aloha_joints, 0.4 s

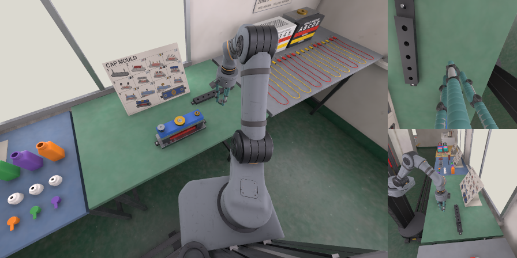R joints 18 -14 36 95 -15 57 -1, 604 -79 91, 0 0 -100, -31 -95 0, 33. Torso joints 723. Base. Head -8 57. Camera 9 160 743, 54 -7 -84, -13 -99 0
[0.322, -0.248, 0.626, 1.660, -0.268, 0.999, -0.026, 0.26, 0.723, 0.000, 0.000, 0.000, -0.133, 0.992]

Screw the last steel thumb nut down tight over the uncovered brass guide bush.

[0.292, -0.337, 0.495, 1.776, -0.278, 1.029, -0.196, 0.22, 0.723, 0.000, 0.000, 0.000, -0.134, 0.992]
